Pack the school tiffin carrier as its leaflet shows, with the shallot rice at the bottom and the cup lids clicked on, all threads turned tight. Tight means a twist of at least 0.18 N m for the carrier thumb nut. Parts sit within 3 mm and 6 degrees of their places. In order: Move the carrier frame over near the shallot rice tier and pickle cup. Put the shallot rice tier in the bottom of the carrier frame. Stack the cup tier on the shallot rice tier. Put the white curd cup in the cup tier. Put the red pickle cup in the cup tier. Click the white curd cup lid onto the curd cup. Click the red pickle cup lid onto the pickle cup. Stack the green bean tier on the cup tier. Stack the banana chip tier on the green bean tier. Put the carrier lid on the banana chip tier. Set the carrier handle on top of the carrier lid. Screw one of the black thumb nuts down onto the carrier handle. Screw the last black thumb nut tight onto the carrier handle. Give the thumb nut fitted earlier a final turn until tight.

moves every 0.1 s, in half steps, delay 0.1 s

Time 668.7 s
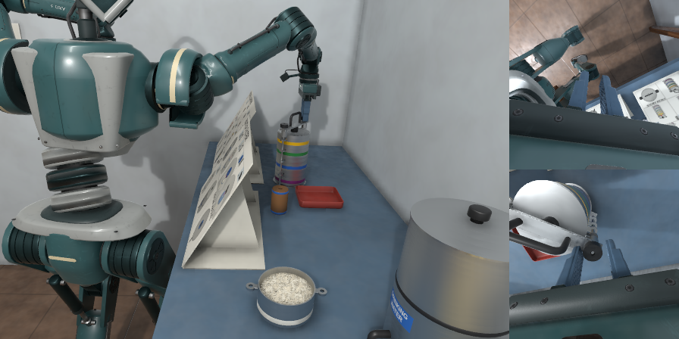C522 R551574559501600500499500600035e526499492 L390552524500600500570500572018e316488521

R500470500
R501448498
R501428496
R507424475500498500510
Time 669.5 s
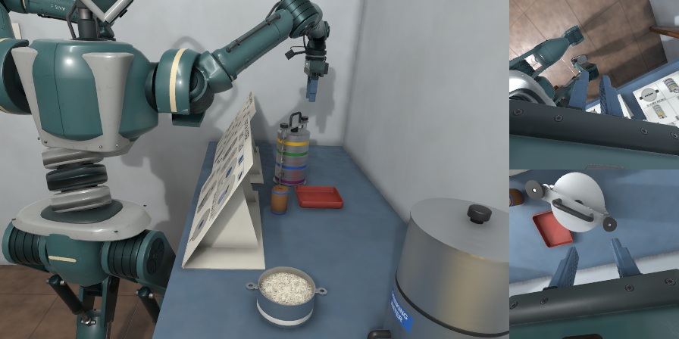C522 R554553545500600501499499600057e528490471 L390552524500600500570500572018e316488521

R524500381e527518380
R524500381498500499516e517524385
R523502385e502518397
R519502397497500501508e491508412
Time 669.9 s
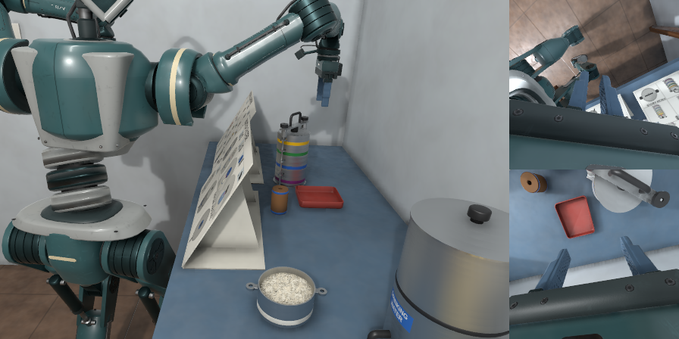C522 R558553523500600501499499600079e532493452 L390552524500600500570500572018e316488521

R516502412
R514502431
R511500449
R507500468
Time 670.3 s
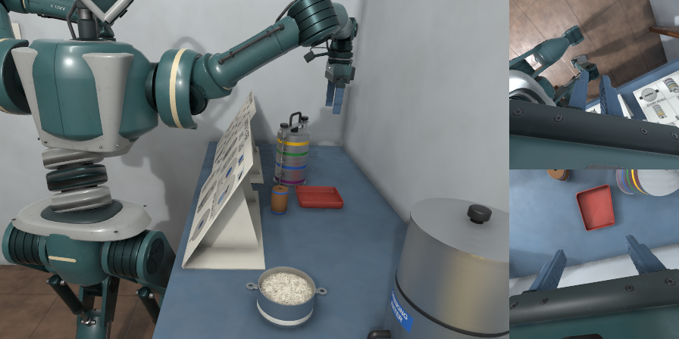C522 R562553503500600501499499600087e529494434 L390552524500600500570500572018e316488521

R503500486
R501502498500500500503
R500500500
hold
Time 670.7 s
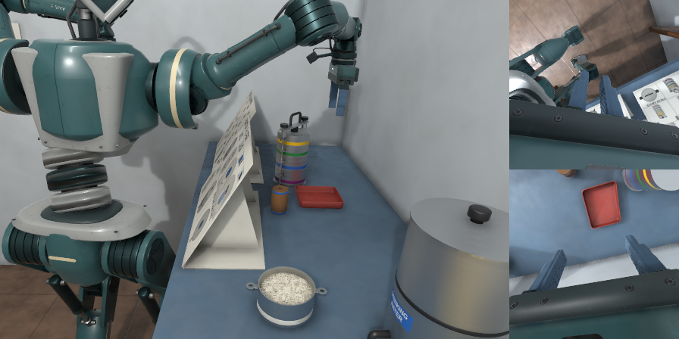C522 R563553500500600501499499600087e528494433 L390552524500600500570500572018e316488521

hold
hold
hold
hold
hold
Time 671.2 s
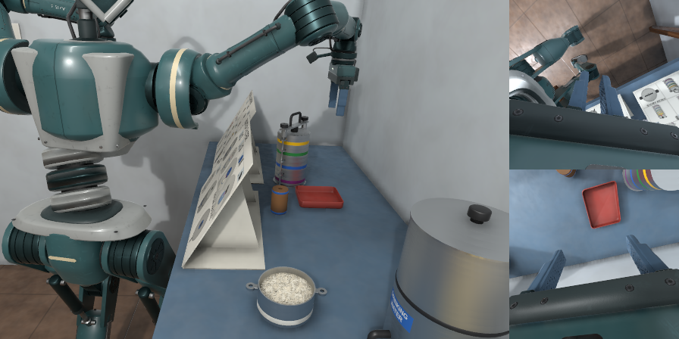C522 R563553500500600501499499600090e528494433 L390552524500600500570500572018e316488521

hold
hold
hold
hold
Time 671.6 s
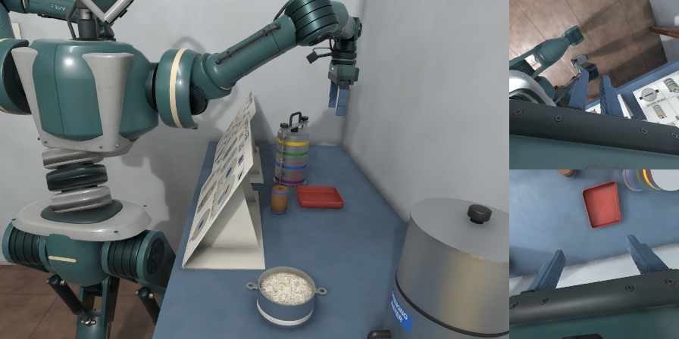C522 R563553500500600501499499600090e528494433 L390552524500600500570500572018e316488521

hold
hold
hold
hold
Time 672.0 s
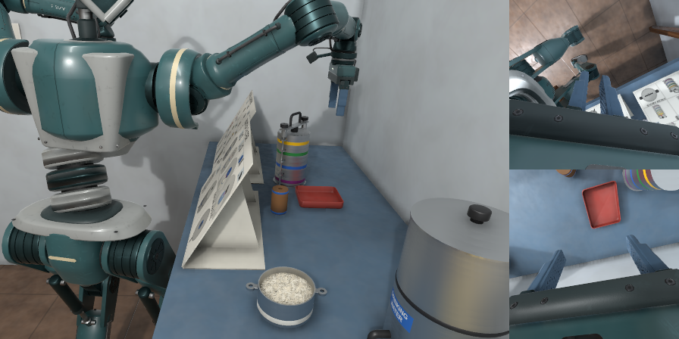C522 R563553500500600501499499600090e528494433 L390552524500600500570500572018e316488521

done
